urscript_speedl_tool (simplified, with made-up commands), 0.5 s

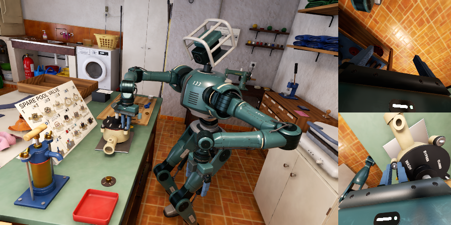R -162 488 932, 0 100 0, -96 0 30, 16. L 183 584 674, 0 100 0, 43 0 -90, 110. Base. Camera 1437, 5 38 92, 99 -12 0

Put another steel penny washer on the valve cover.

right: speedl(in_tool([0.000, 0.000, -0.001, 0.02, 0.00, 0.00]), a=5)
right: rq_move(192)
left: speedl(in_tool([0.000, 0.000, 0.000, 0.00, 0.00, 0.00]), a=5)
left: rq_move(0)
set_base([0.000, 0.000, 0.000])
